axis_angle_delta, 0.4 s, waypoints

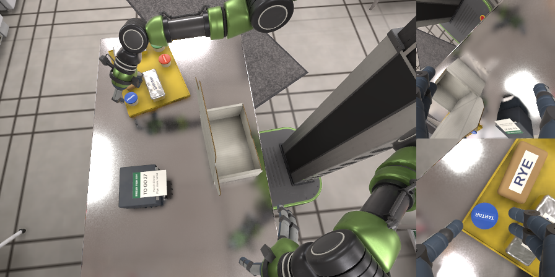R 661 -234 80, 20 -17 -97, -64 -77 0, 61, tips 0 -39 145, 12 38 146, -12 38 146. L 348 290 202, -5 -34 -94, 76 60 -26, 126, tips 0 75 145, 12 -74 147, -12 -74 147. Base. Camera 472 235 764, -7 -34 -94, -98 18 1

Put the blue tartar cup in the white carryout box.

right position: 0.4 0.0 -3.2; gripper: 6.1; thumb: 0.0 0.0 0.0; index: 0.0 0.0 0.0; middle: 0.0 0.0 0.0
left position: 0.0 0.0 0.0
base: 0.0 0.0 0.0
